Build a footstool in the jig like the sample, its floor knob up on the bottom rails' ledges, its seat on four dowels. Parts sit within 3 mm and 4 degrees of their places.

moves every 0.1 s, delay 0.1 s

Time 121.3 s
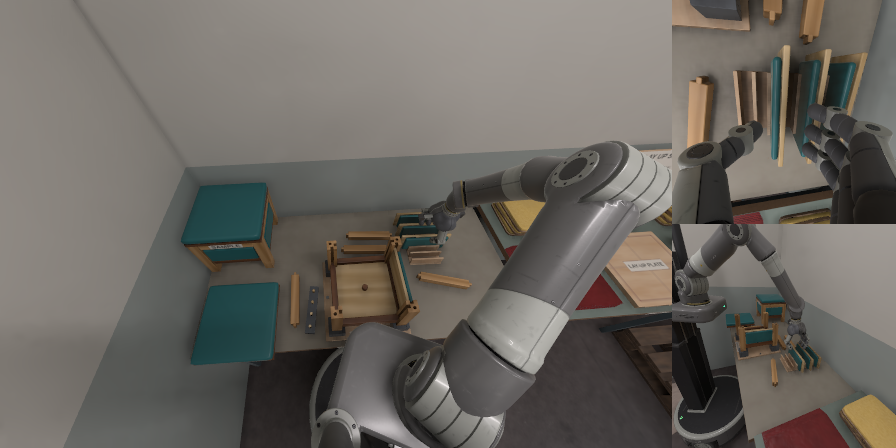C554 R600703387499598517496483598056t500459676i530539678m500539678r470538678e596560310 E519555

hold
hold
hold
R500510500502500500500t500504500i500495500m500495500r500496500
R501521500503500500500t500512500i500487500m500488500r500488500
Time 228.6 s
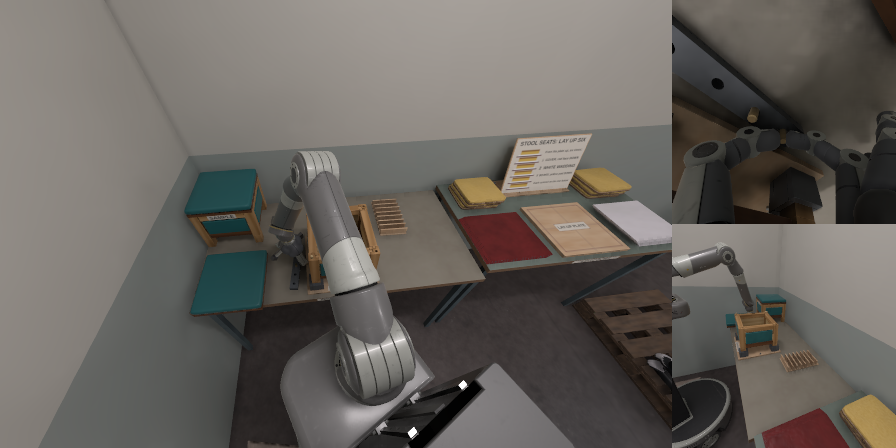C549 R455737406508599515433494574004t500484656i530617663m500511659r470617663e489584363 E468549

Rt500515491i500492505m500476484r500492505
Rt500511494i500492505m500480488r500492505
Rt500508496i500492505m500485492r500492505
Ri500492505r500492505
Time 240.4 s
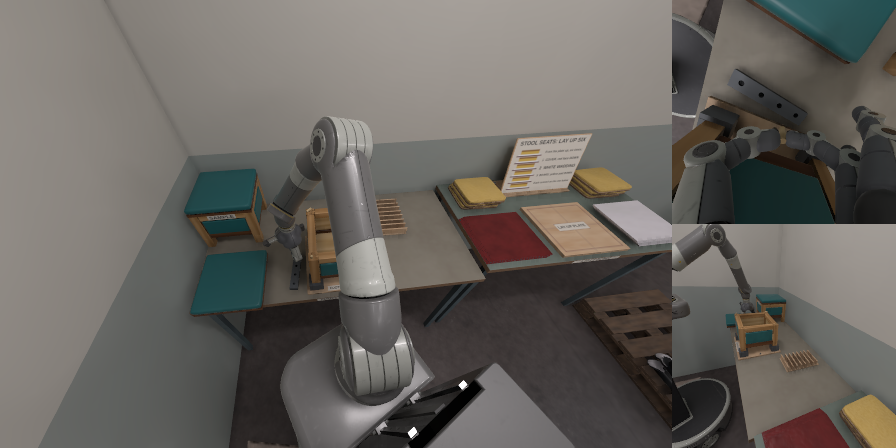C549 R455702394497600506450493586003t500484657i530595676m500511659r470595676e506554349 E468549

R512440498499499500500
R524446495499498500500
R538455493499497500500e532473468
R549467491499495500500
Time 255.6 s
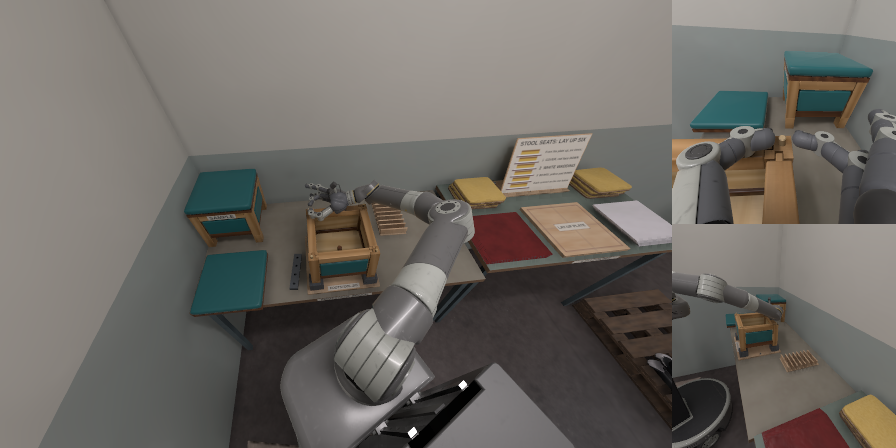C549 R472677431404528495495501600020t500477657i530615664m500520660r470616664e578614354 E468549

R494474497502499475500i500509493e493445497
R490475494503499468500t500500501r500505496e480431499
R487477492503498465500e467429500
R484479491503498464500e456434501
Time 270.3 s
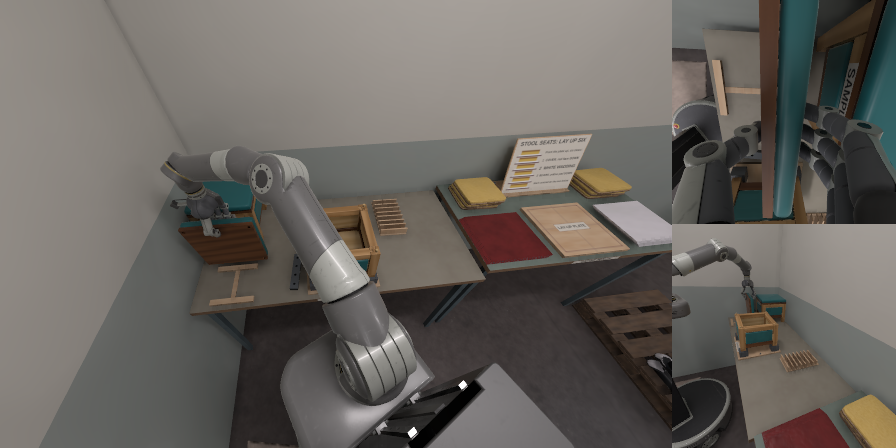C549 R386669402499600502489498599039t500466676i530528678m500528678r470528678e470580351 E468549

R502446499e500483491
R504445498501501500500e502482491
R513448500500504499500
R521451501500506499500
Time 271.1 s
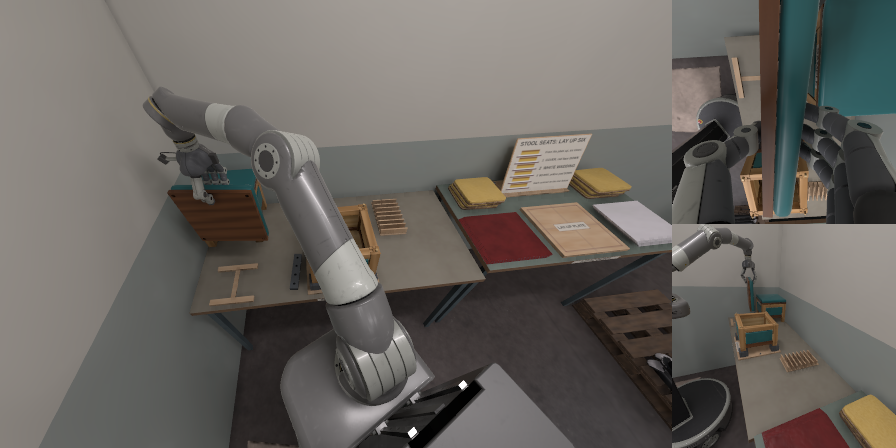C549 R400629404499600502504498600039t500466676i530528678m500528678r470528678e483558344 E468549

R548476501500514499500
R549479502500514499500
R551483502500514500500
R551485501499514500500
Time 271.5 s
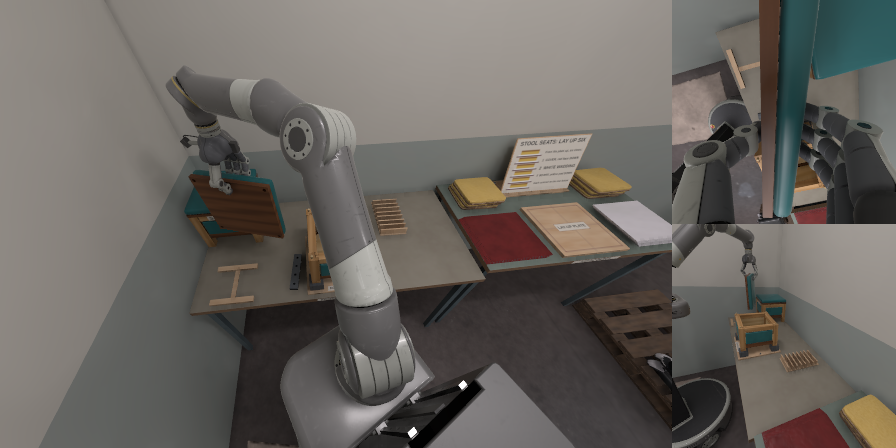C549 R424620404500600503527497596039t500466676i530528678m500528678r470528678e500546338 E468549

R552486501499514499500
R551487502500515499500e527483482
R551487502500515499500
R552486501500514499500
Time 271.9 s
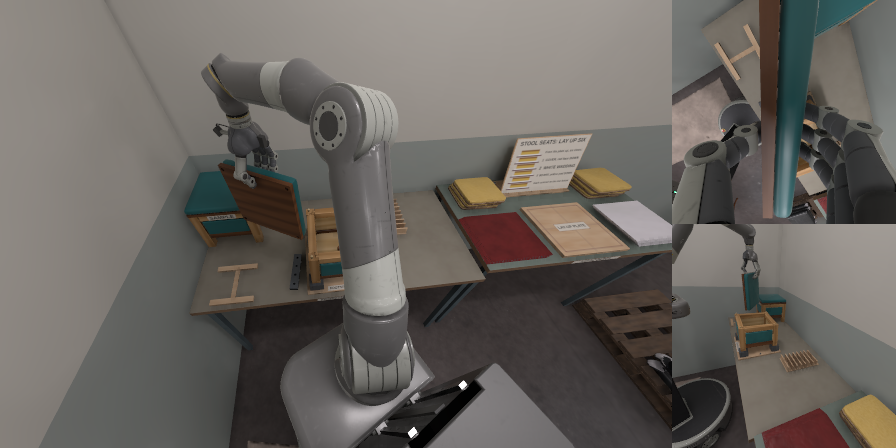C549 R444615405501600503545497589039t500466676i530528678m500528678r470528678e512537329 E469549

R551486501500514499500
R550487501500514500500
R551487502499515500500
R552486502499515499500
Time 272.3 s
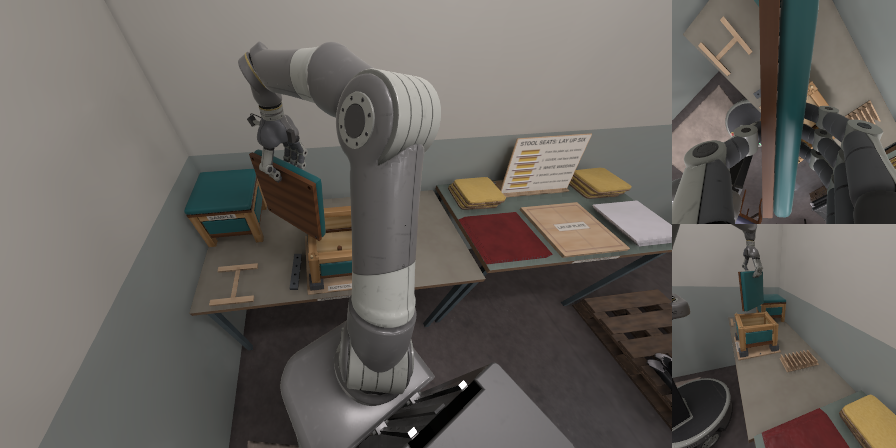C549 R466610406501600503563497577039t500466676i530528678m500528678r470528678e519531319 E469549

R551486502500514499500
R550487502500514499500
R551487501500514499500e511495488
R551487501500514499500
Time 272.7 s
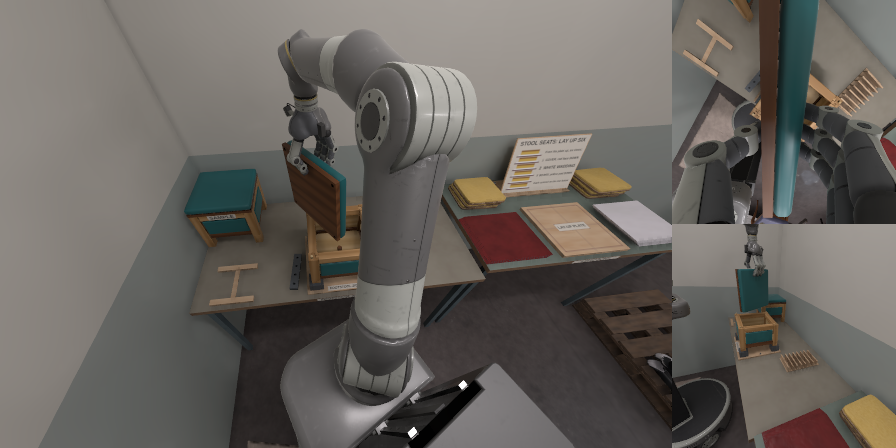C549 R492605407502600502581497559039t500466676i530528678m500528678r470528678e523529312 E468549

R551487501500514500500
R550487501500514500500
R551488502500515499500
R552489502500515499500
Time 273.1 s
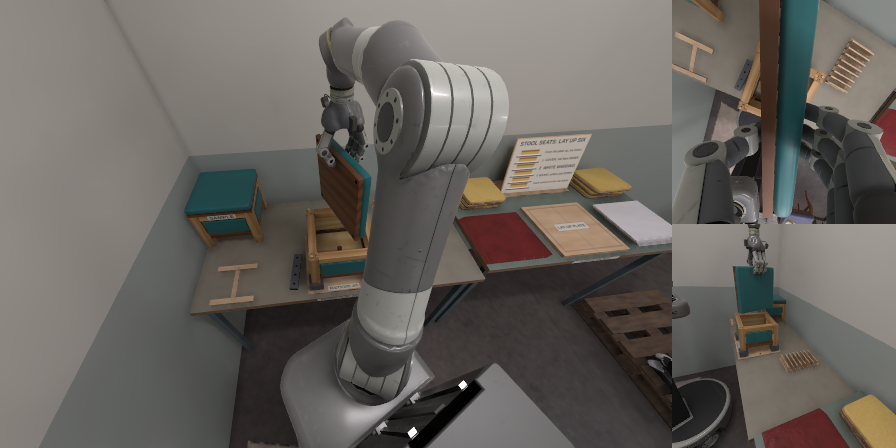C549 R511601407502600502591497542039t500466676i530528678m500528678r470528678e526527308 E468549

R551494502500514499500
R550499502500514499500
R546512501499513499500
R540524501500511499500
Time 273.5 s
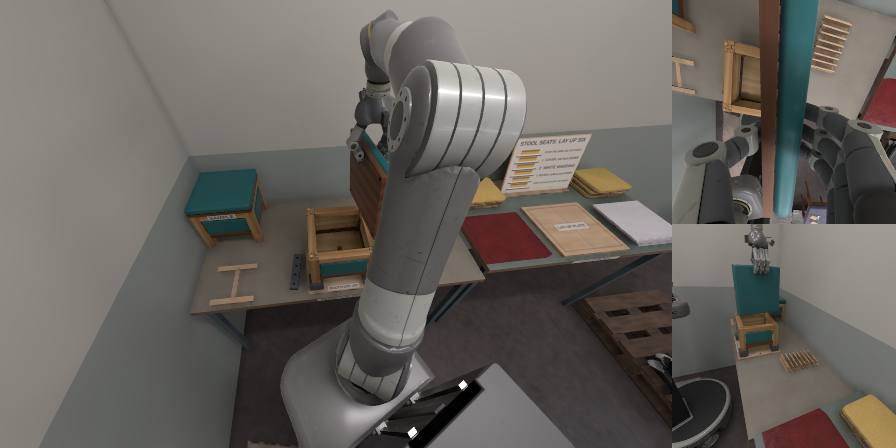C549 R536602408503600501598497519039t500466676i530528678m500528678r470528678e530528309 E468549

R527529501500508500500
R513527500500504500500e509503504
R503517499
hold
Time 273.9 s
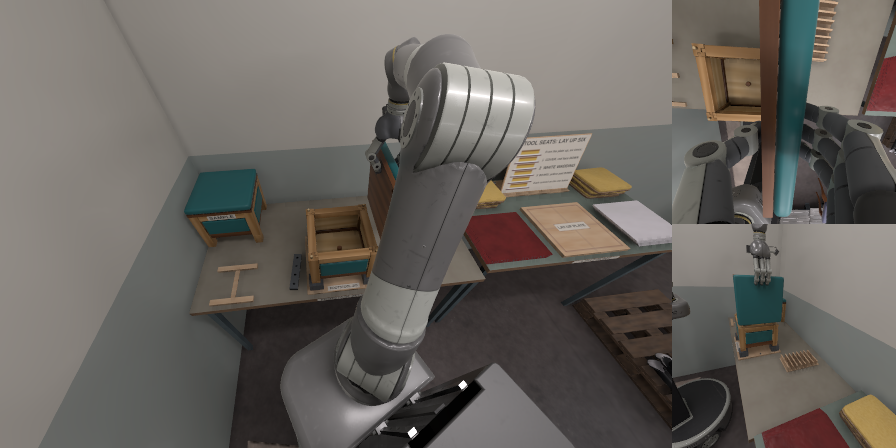C549 R544613408503600500599497512039t500466676i530528678m500528678r470528678e534529311 E468549

R499498499
R499497499
hold
hold
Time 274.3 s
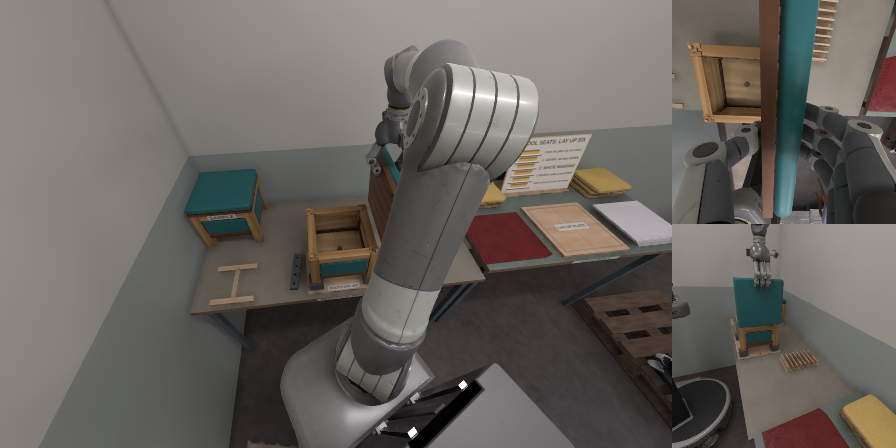C549 R544614408503600500599497512039t500466676i530528678m500528678r470528678e534529311 E468549

hold
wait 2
R497508500
R494517500
R493515500
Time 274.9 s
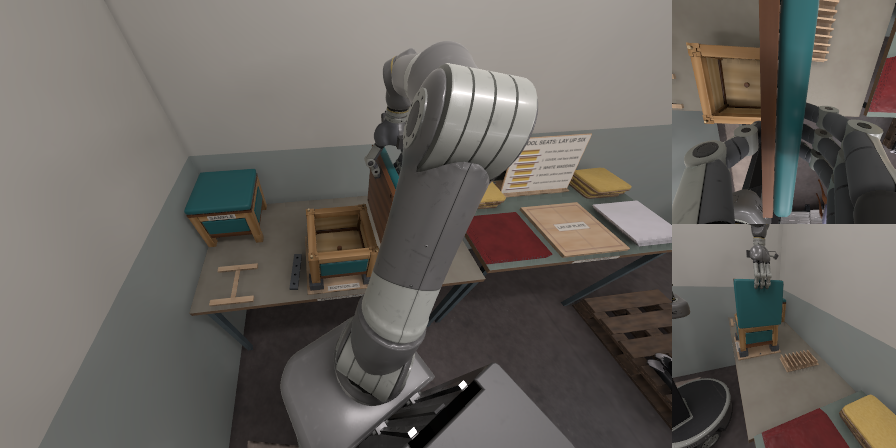C549 R542618408503600500599497512039t500466676i530528678m500528678r470528678e534529311 E468549

R494507499501500499500
R492502497501500498500
R488500497501500496500
R480500498501499492500
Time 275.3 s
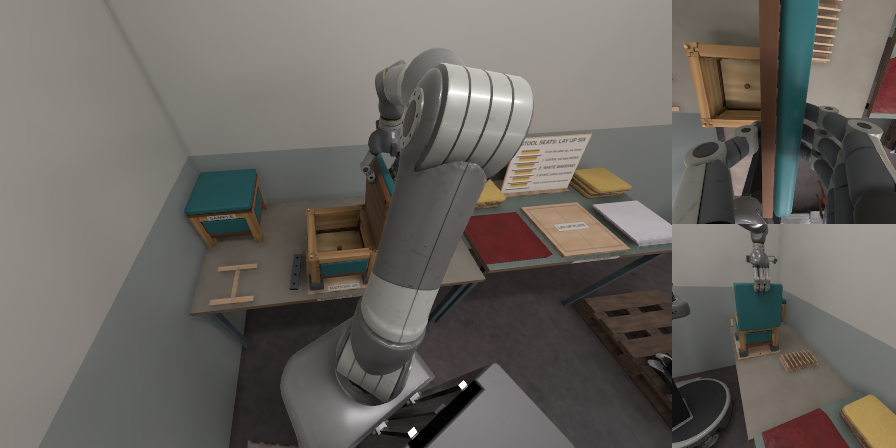C549 R539621408507600501599493512039t500466676i530528678m500528678r470528678e532529311 E468549

R473500497501500488500
R466503496502500485500
R462506495502500483500
R461509495502500482500
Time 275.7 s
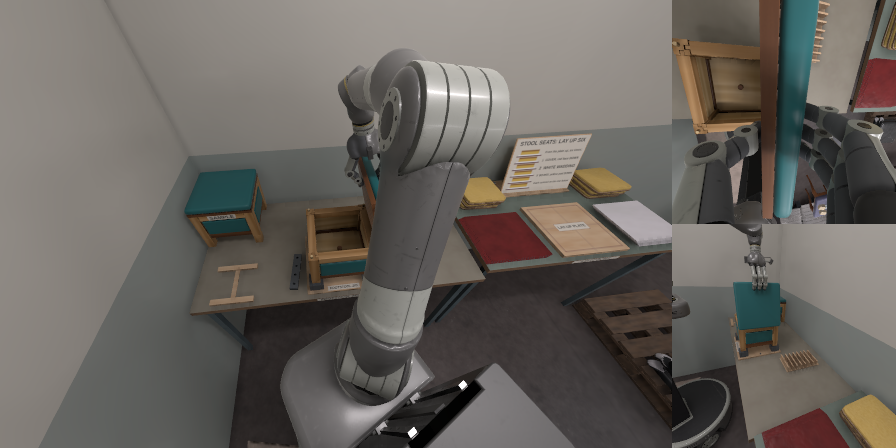C549 R526622407528596504595472511039t500466676i530528678m500528678r470528678e524528311 E468549

R462512496502500482500
R463514495502500482500
R464516495502500483500
R466519496502500483500e479514528
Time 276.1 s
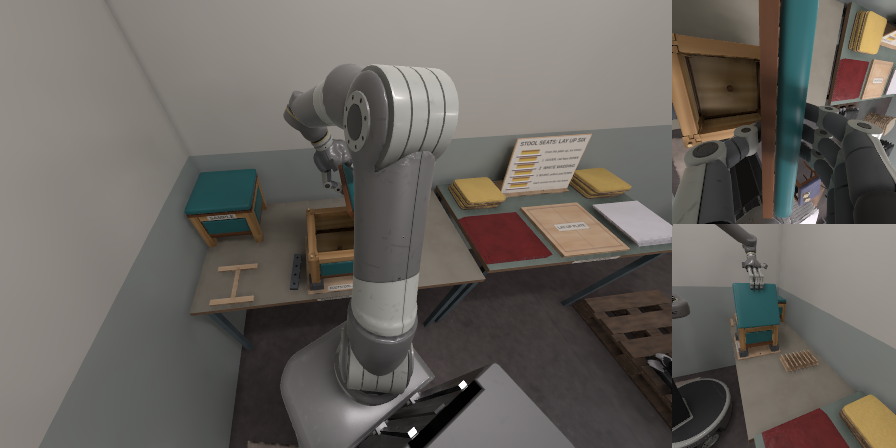C549 R510627405553585507584447510039t500466676i530528678m500528678r470528678e515531319 E468549

R468521496502500482500e475518532
R469523496502500482500e469522532
R469524496502500483500
R473525497502500484500
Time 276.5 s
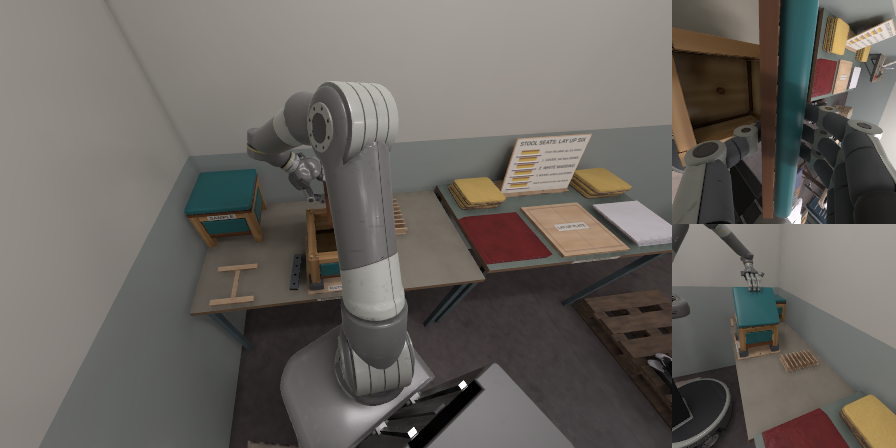C549 R496637403573568509567426508039t500466676i530528678m500528678r470528678e502541332 E468549

R477525497502499484500
R479525497502499485500
R480526497502500485500
R482528497502500485500
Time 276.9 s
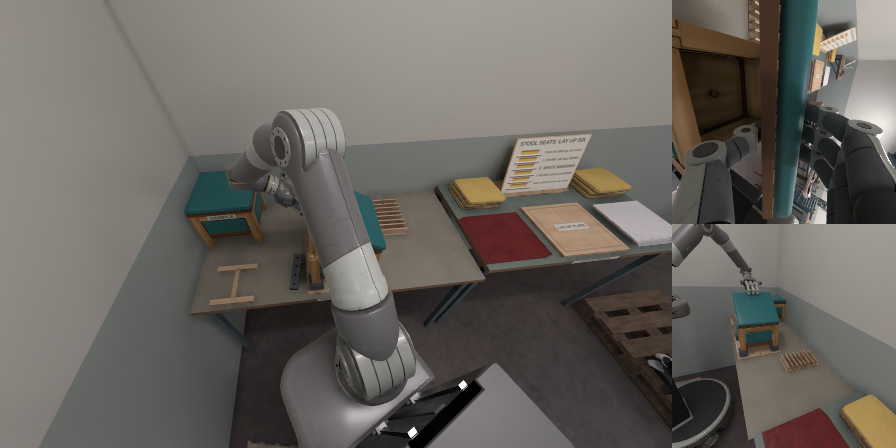C549 R487648402587548511548412506039t500466676i530528678m500528678r470528678e485554342 E468549

R483529498502500485500
R485529498502500485500
R487530498502499486500
R490525498502499488500e472538505
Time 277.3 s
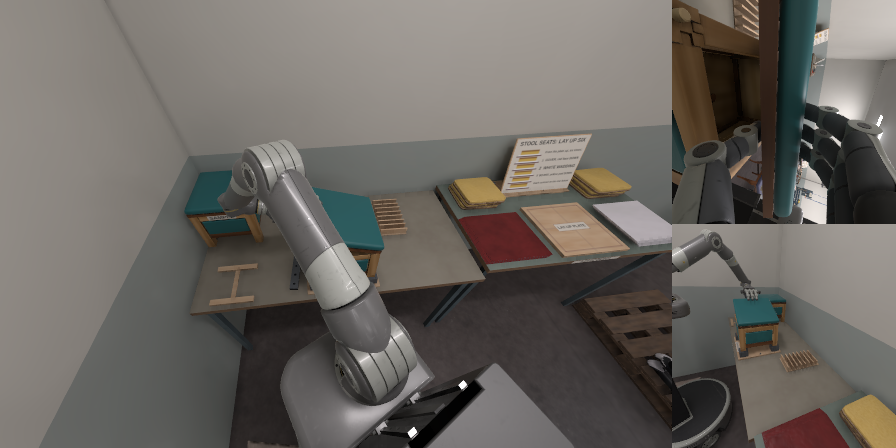C549 R480661401595527512527404503039t500466676i530528678m500528678r470528678e467573346 E468549

R494518499501500491500
R497509500501500496500
hold
hold
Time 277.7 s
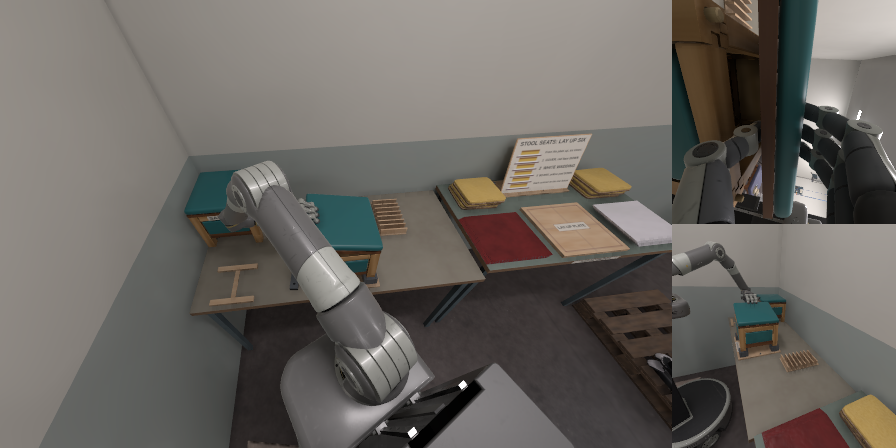C549 R479666401597519512519402502039t500466676i530528678m500528678r470528678e462581347 E469549

hold
hold
R500499499t500528490i500486496m500486496r500485495
R499500498500500499500t500513496i500494498m500494498r500493498
R497502498501500495500t500499500i500501500m500501500r500501500
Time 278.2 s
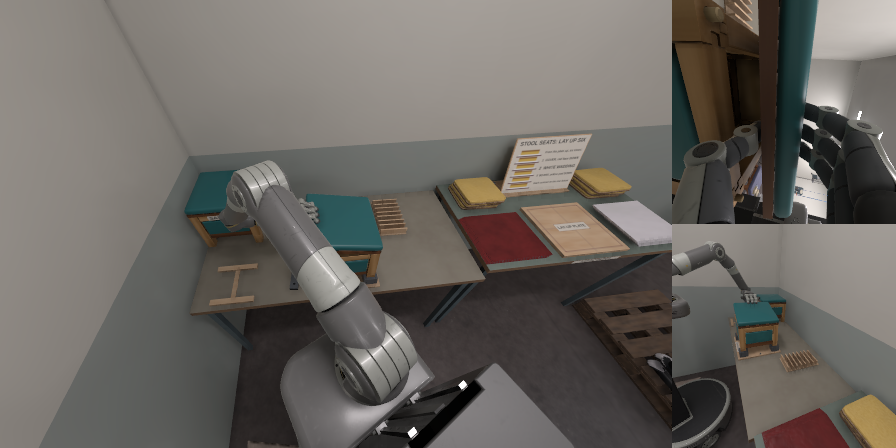C549 R479666401597519512519402502039t500466676i530528678m500528678r470528678e461581346 E469549

R495503498502500492500t500498500i500502500m500502500r500502500
R492504498501500493500t500498500i500503500m500503500r500503500
R491504499t500498500i500505500m500505500r500504500
R492504499t500496499i500509500m500509500r500509500
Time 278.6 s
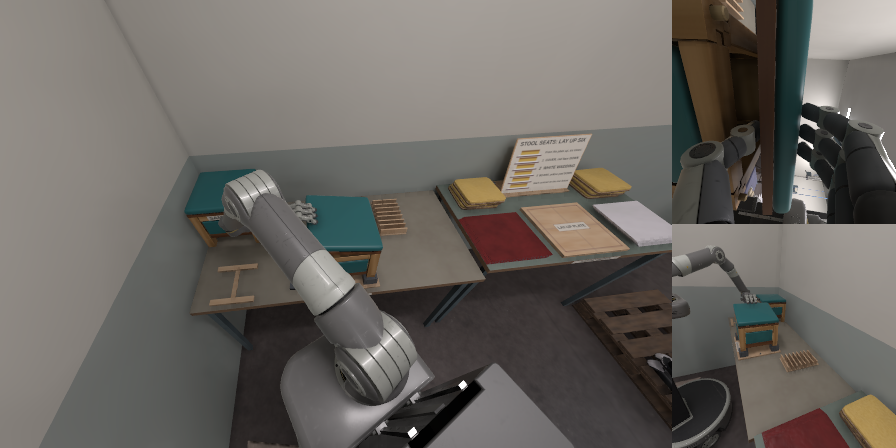C549 R476668400599510512510401501047t500460676i530530678m500530678r470530678e455588344 E469549

R494503499
R494503499
R493502499
R493504499
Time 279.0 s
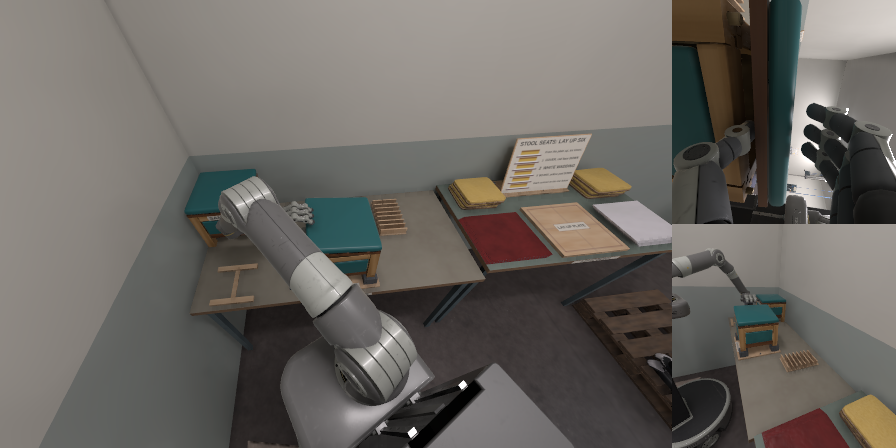C549 R473669400599510512510401501060t500455676i530538678m500538678r470538678e453591344 E468549

R493505499t500503500
R494504499
R494502499
R495502499
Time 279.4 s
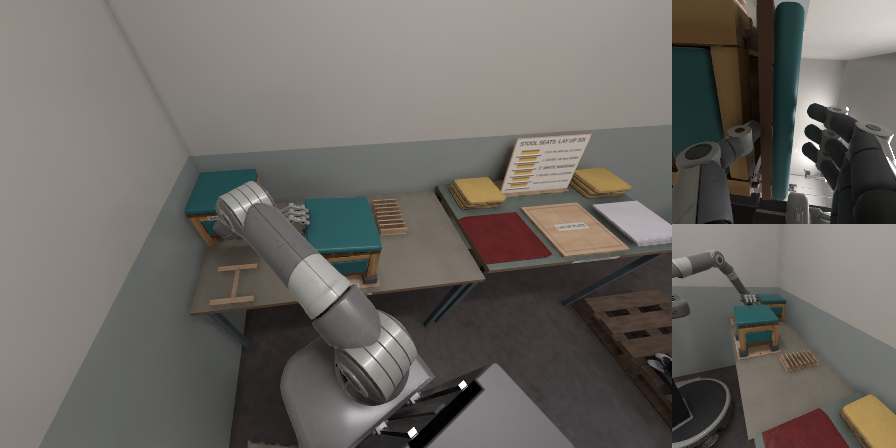C549 R471671400599510512510401501056t500459675i530538678m500538678r470538678e451593343 E468549

R496502499
R497503500
R498504500
R498505500t500499501
